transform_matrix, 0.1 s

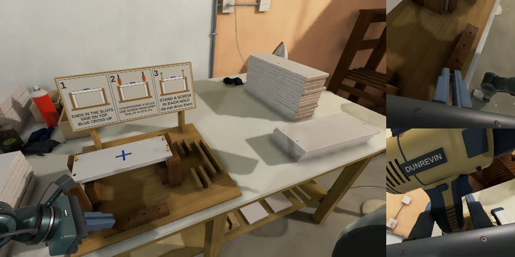R 295 -815 419, 63 -76 -13, -65 -43 -62, 50. L 416 69 61, 18 -68 -71, -97 -26 0, 7. Base. Head -22 36. Camera 111 -35 513, 76 -30 -58, -37 -93 0
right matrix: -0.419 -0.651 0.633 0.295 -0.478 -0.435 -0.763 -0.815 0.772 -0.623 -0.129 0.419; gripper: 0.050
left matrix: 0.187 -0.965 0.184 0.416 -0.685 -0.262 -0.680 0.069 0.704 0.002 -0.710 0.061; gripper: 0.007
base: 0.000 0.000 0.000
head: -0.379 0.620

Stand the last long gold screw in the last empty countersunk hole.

right matrix: -0.413 -0.655 0.633 0.294 -0.468 -0.443 -0.765 -0.813 0.781 -0.612 -0.124 0.423; gripper: 0.040
left matrix: 0.187 -0.965 0.184 0.415 -0.684 -0.262 -0.681 0.070 0.706 0.001 -0.709 0.082; gripper: 0.000
head: -0.379 0.621
